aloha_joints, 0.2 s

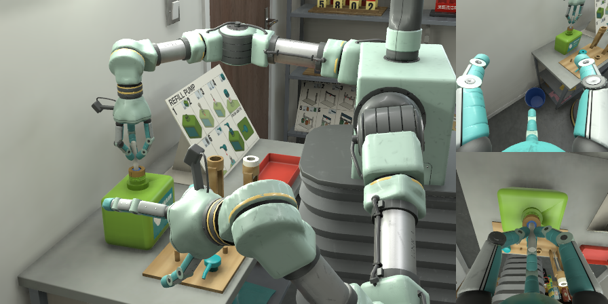R joints 97 11 -98 55 -115 106 -49, 631 -85 225, 0 0 -100, -52 -85 0, 7, tips 0 -13 147, 11 6 147, -9 5 147. L joints -9 57 61 112 -107 108 -131, 371 479 372, 73 -54 -42, -44 -84 31, 142, tips 0 82 147, 71 -41 147, -71 -41 147. Torso joints 387. Base. Camera 104 1199 813, 20 -90 -40, -98 -22 -1
[-0.155, 1.000, 1.069, 1.950, -1.862, 1.878, -2.282, 1.00, 0.000, 0.082, 0.147, 0.071, -0.041, 0.147, -0.071, -0.041, 0.147, 1.685, 0.188, -1.715, 0.953, -1.999, 1.853, -0.855, 0.05, 0.000, -0.013, 0.147, 0.011, 0.006, 0.147, -0.009, 0.005, 0.147, 0.387, 0.000, 0.000, 0.000]

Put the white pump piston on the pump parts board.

[-0.156, 1.000, 1.070, 1.950, -1.862, 1.879, -2.282, 1.00, 0.000, 0.082, 0.147, 0.071, -0.041, 0.147, -0.071, -0.041, 0.147, 1.753, 0.198, -1.719, 0.979, -1.980, 1.908, -0.871, 0.00, 0.000, -0.004, 0.142, 0.002, 0.001, 0.141, 0.001, -0.001, 0.141, 0.387, 0.000, 0.000, 0.000]
